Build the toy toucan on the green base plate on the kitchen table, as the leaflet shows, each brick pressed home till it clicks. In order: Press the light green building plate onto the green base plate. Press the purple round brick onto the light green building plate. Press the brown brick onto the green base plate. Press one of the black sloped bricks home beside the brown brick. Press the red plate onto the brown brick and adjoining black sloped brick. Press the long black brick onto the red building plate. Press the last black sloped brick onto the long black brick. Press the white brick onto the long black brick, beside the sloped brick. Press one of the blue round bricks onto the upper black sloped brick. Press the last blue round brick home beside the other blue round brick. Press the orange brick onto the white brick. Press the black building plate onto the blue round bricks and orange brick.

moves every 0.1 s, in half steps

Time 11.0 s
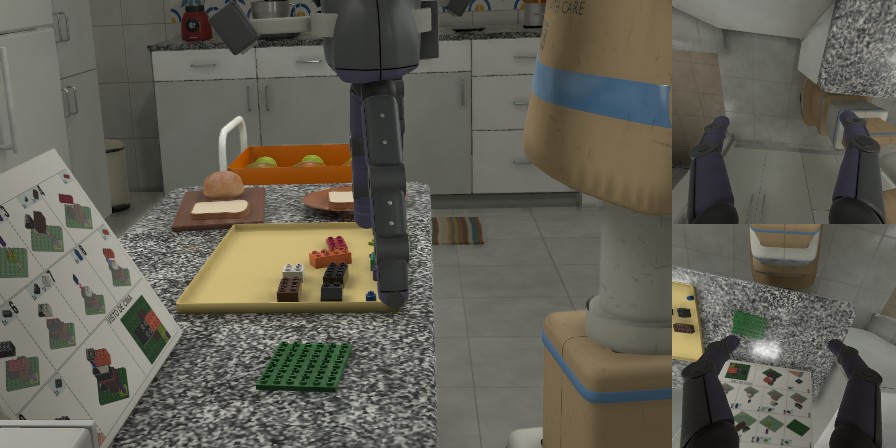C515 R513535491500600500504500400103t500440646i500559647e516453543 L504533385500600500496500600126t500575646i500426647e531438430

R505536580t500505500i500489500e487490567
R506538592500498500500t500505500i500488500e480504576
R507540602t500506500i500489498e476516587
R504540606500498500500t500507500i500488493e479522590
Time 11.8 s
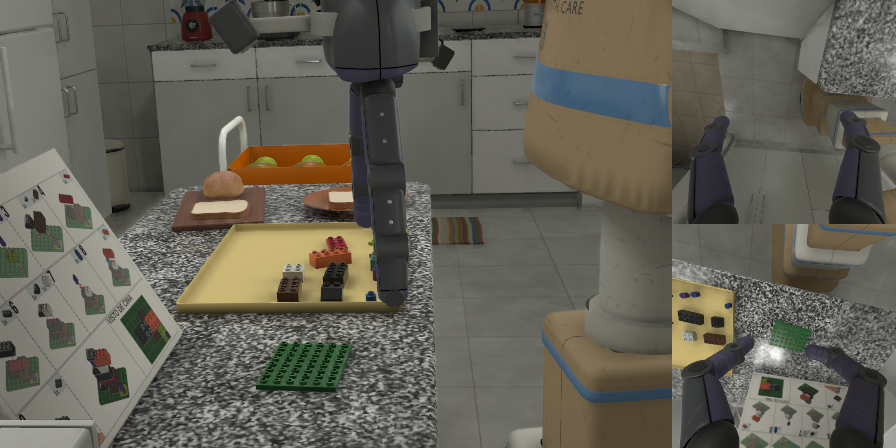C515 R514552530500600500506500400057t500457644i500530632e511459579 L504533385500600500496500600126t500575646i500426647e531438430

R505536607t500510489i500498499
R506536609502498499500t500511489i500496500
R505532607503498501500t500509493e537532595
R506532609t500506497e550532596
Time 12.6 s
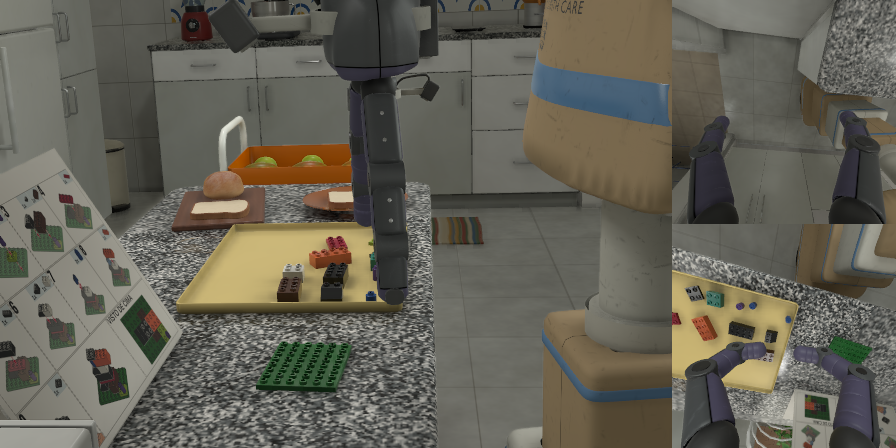C515 R515568578500600499510499401031t500472631i500520629e531476621 L504533385500600500496500600126t500575646i500426647e531438430

R505532607t500501499
R505532607503496501500
R504532606
R504534606503498501500
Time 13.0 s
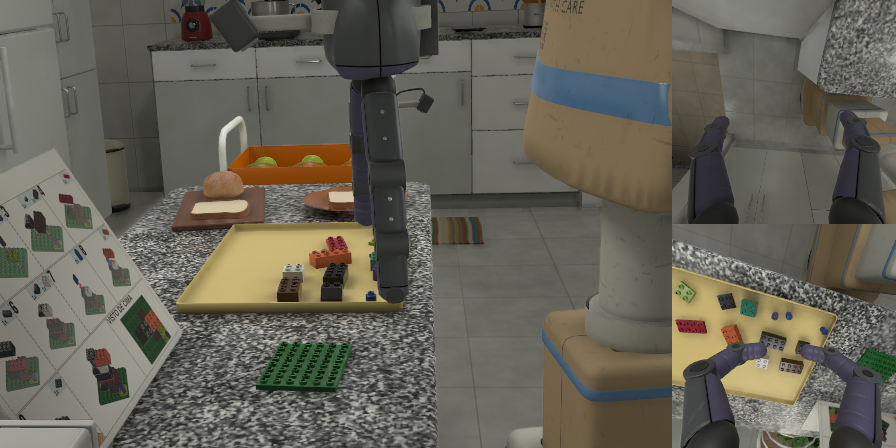C515 R516576601501600499513499401035t500474630i500525630e550487633 L504533385500600500496500600126t500575646i500426647e531438430

R503534608503498501500
R504536610503498501500
R503536606503498501500
R501538609503498501500
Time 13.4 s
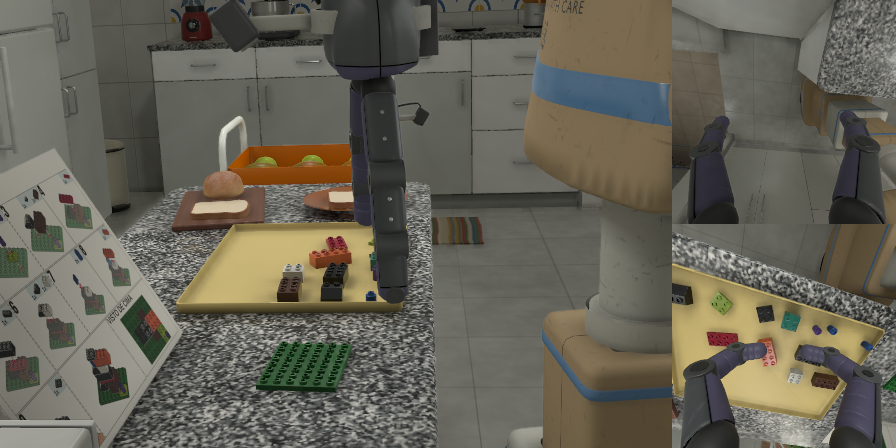C515 R517584623501600499514499401035t500474630i500525630e562493637 L504533385500600500496500600126t500575646i500426647e531438430

R501538603
R502538598503498503500
R500538594
R499538582
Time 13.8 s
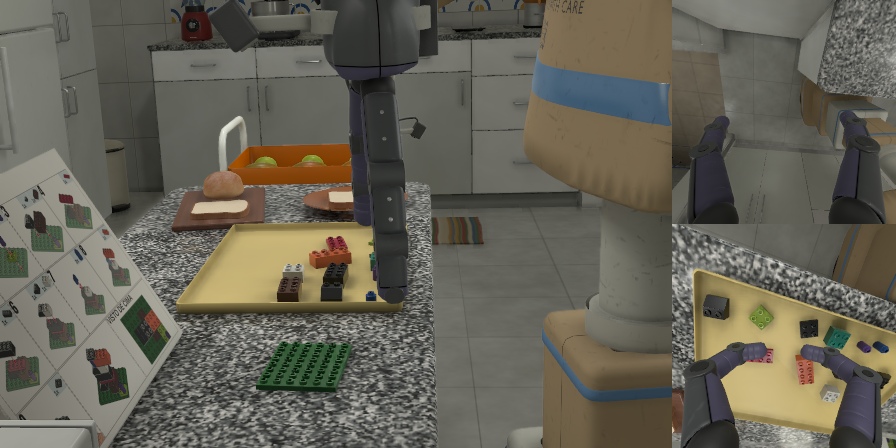C515 R518593644501600499516499401035t500474630i500525630e563495637 L504533385500600500496500600126t500575646i500426647e531438430

R497538563
R498538544e465512492
R498536529501498502500e471518492
R501530514e478516493
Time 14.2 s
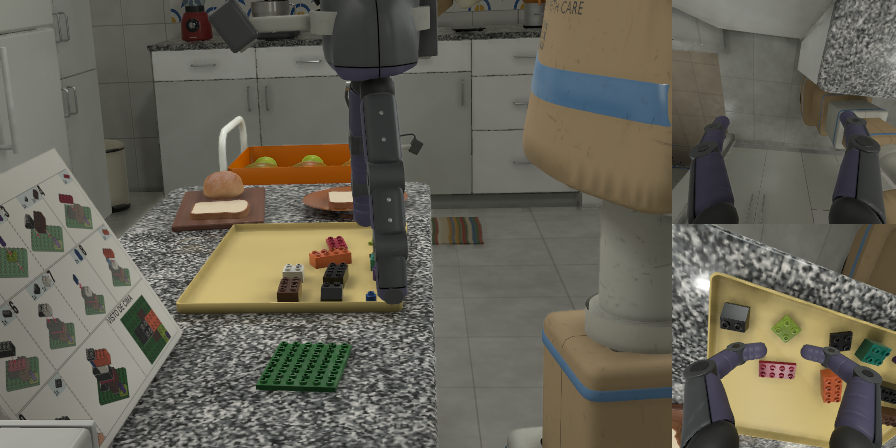C515 R517602653501600499516499401035t500474630i500525630e557497636 L504533385500600500496500600126t500575646i500426647e531438430

R500520504e483512496
R499508498
R501500497
hold
hold
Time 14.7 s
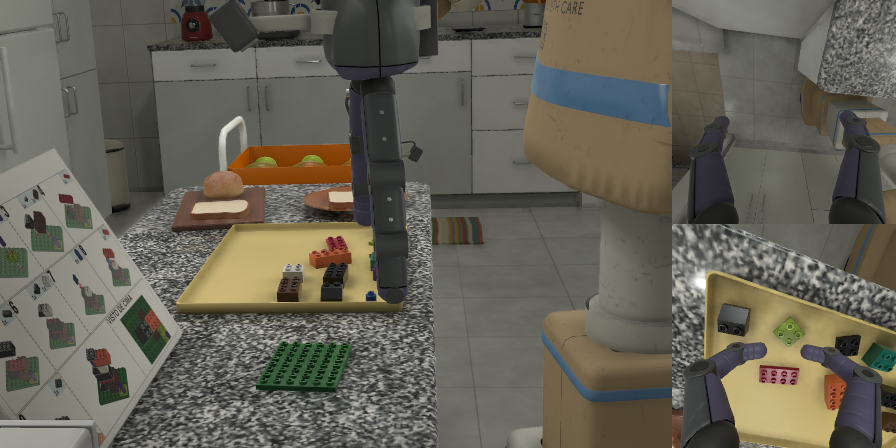C515 R517604653500600500516500401035t500474630i500525630e555498635 L504533385500600500496500600126t500575646i500426647e531438430

hold
hold
R503492497
hold
hold
R501496497
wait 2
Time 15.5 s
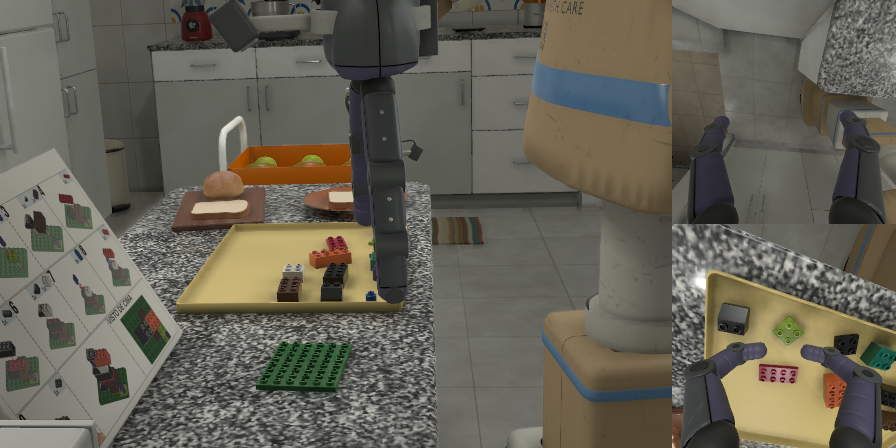C515 R517604653500600500516500401035t500474630i500525630e556498635 L504533385500600500496500600126t500575646i500426647e531438430

R504500499
R506504498500502500500
R506508498
R506508498
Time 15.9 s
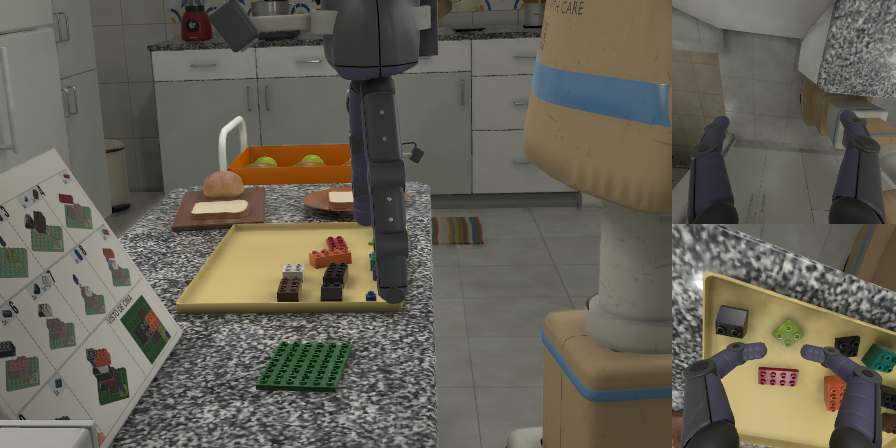C515 R518605653500600500516500401035t500474630i500525630e555498635 L504533385500600500496500600126t500575646i500426647e531438430

R506508498
R506506498
R503506497
R503506497
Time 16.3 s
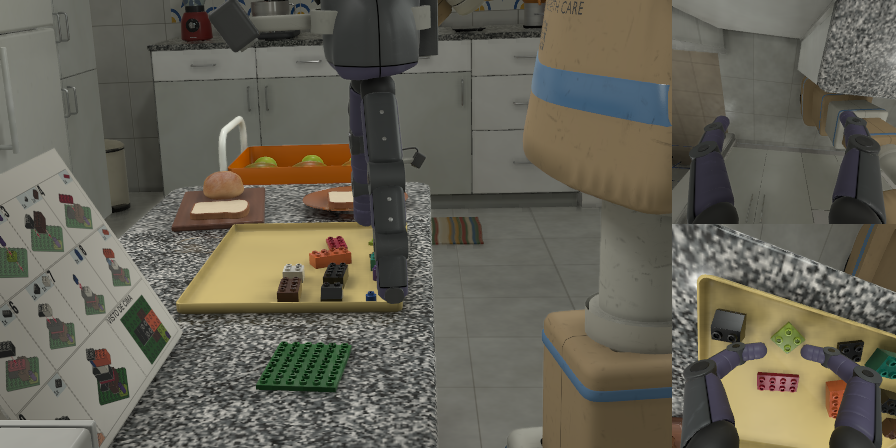C515 R518607653500600500515500401035t500474630i500525630e555499635 L504533385500600500496500600126t500575646i500426647e531438430

R501508497
R502508499
R502506499
R504506499
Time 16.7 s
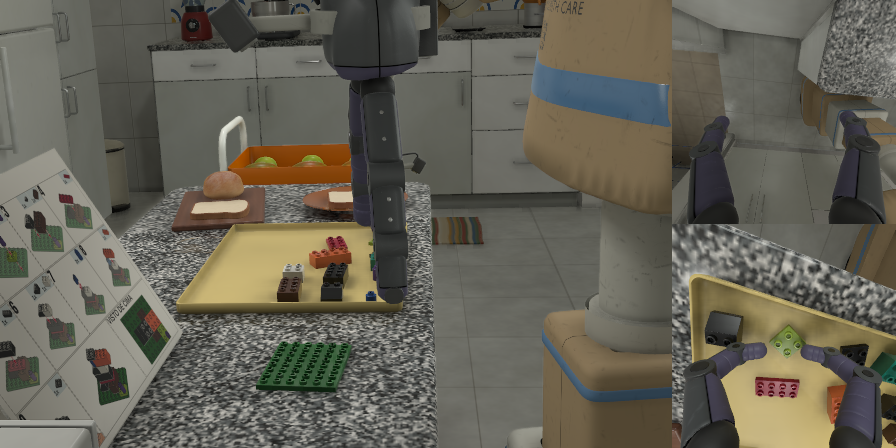C515 R518610653500600500516500401035t500474630i500525630e553500634 L504533385500600500496500600126t500575646i500426647e531438430

R501508497
R502494499
hold
hold
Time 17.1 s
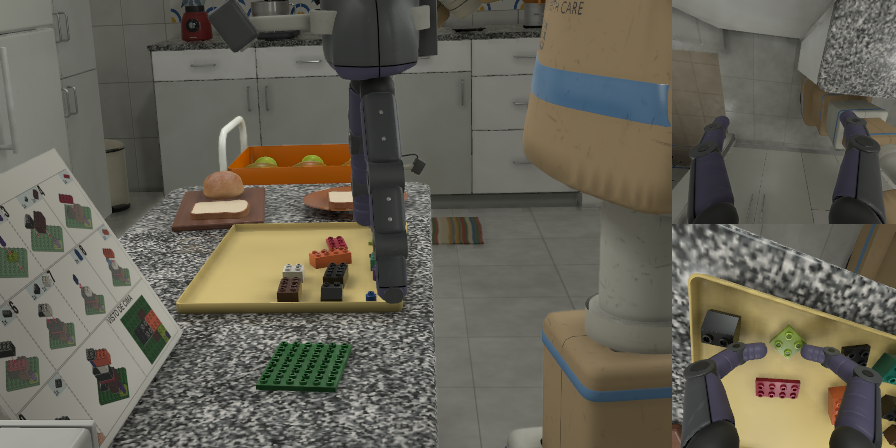C515 R518610653500600500516500401035t500474630i500525630e553500634 L504533385500600500496500600126t500575646i500426647e531438430

hold
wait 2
R503496497
R503496492
R505496490
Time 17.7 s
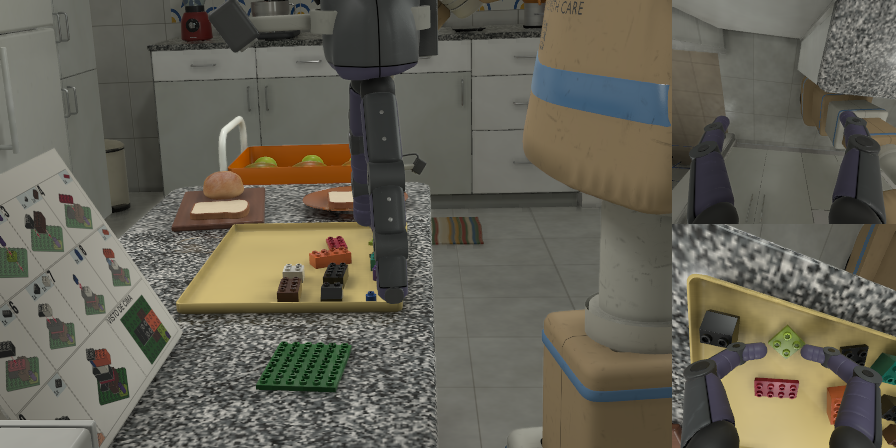C515 R518610652500600500516500401035t500474630i500525630e554500635 L504533385500600500496500600126t500575646i500426647e531438430

R504498494
R503500497
R501502497
R501504497
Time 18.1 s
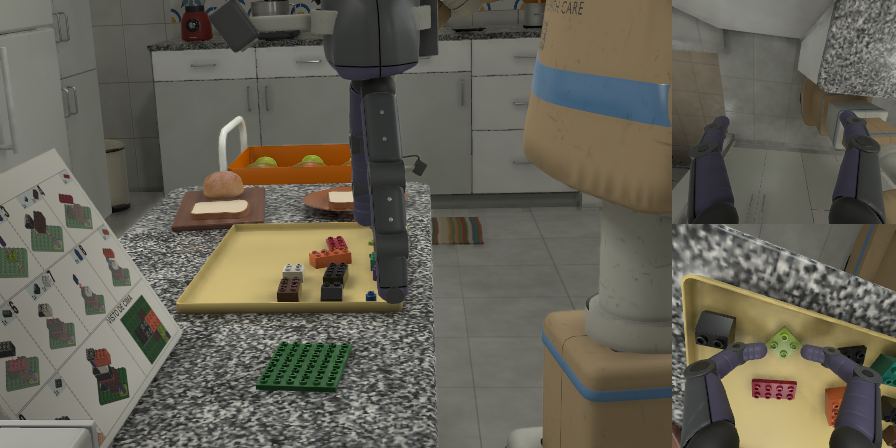C515 R518610652500600500515500401035t500474630i500525630e554500634 L504533385500600500496500600126t500575646i500426647e531438430

R504504499
R504504499
R502504499
R502496499
